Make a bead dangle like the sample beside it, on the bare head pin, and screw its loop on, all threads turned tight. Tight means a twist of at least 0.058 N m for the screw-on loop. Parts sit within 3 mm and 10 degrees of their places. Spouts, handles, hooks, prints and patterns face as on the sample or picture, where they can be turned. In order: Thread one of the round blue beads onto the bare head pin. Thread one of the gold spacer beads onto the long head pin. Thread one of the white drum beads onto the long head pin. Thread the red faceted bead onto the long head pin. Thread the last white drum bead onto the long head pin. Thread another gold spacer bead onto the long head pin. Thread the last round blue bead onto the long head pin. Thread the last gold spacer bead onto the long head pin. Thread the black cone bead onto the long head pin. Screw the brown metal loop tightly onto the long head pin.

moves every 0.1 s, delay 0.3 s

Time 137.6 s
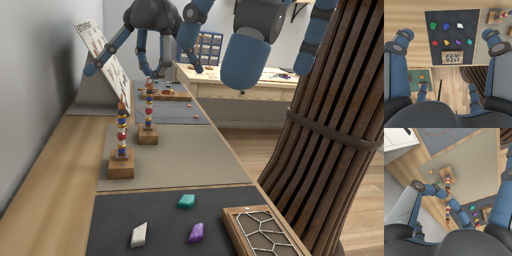C525 R479537397500600499560500420014t500483663i645500658m500517663r356500660e477451501 L522507306488599497417492555195t500610679i610500679m500390679r390500679e544455410

R502499500500453501500
R501499500500453501500
R501499499500454500500
R501499500500454500500
R502499500500454500500e499510498
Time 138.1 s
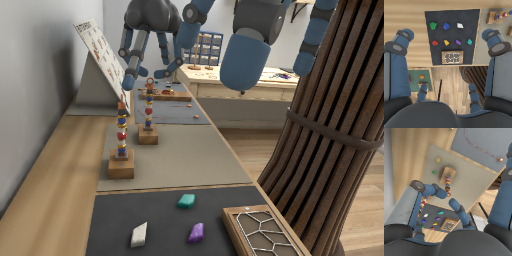C525 R479537398500600500600500493014t500483663i645500657m500517663r356500660e477452501 L522507306488599497417492555195t500610679i610500679m500390679r390500679e544455410

R502499500500454500500
R502500500500454500500
R502500500500454501500
R502499500499454501500
R501499500499454500500
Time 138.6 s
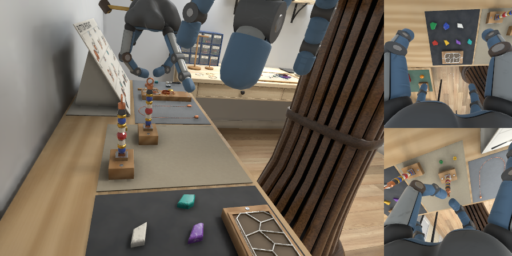C525 R479537398501600500569499573014t500483663i645500657m500517663r356500660e476455501 L522507306488599497417492555195t500610679i610500679m500390679r390500679e544454410

R501499500500454500500
R502499499500454500500
R502499499500453500500
R502499500500453500500e500507497
R501499500500454500500
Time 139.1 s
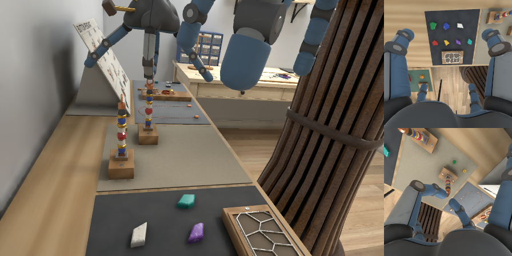C525 R479538398500600500487500599014t500483663i645500657m500517663r356500660e476456502 L522507306488599497417492555195t500610679i610500679m500390679r390500679e544455410

R501499500500454500500
R501498500500454501500
R502499500500454501500
R502499500500454500500
R502499499500454500500
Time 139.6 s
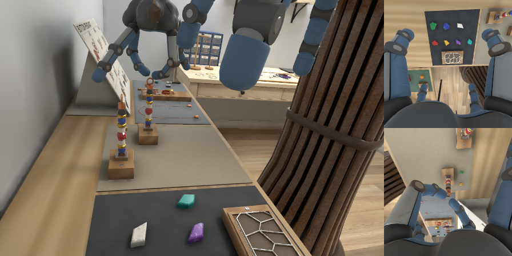C525 R479537398500600500415500552014t500483663i646500657m500517663r356500660e476457502 L522507306488599497417492555195t500610679i610500679m500390679r390500679e544455410

R501499499500454500500
R501499500500454500500
R502499500500454500500
R502499500500454500500
R502499500500455501500
